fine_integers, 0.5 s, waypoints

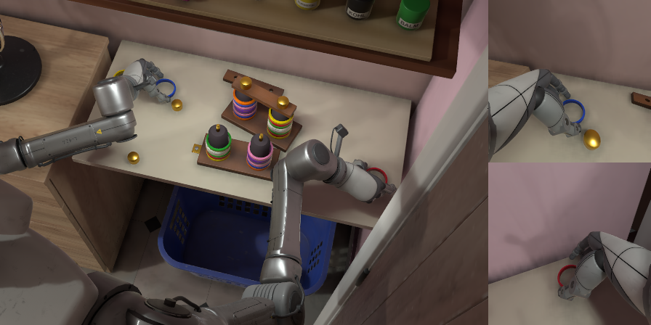R 709 -429 28, 66 -22 -72, -34 -94 -2, 45, tips 12 9 134, 16 93 136, 7 47 80, -11 43 71. L 707 163 18, 38 -40 -83, -70 -71 2, 40, tips 12 -11 134, 16 -88 135, 7 -47 80, -11 -43 71. Base. Camera 13 -385 1287, 41 18 -89, 44 -90 2
70875,-42910,2847,27749,-4971,11258,4517,1170,862,13407,1635,9280,13569,681,4717,8009,-1071,4343,7131,70672,16312,1840,25890,-10526,7739,4041,1204,-1076,13409,1639,-8814,13545,662,-4661,8034,-1073,-4337,7128,0,0,0

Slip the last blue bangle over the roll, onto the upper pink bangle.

70799,-42841,2911,27748,-4970,11258,4514,1170,807,13412,1638,9297,13569,684,4721,7951,-1069,4342,7140,70851,16400,1440,25848,-10602,7784,3754,1269,-1163,13413,1637,-8236,13552,665,-4664,7960,-1074,-4344,7078,-5,-29,-1
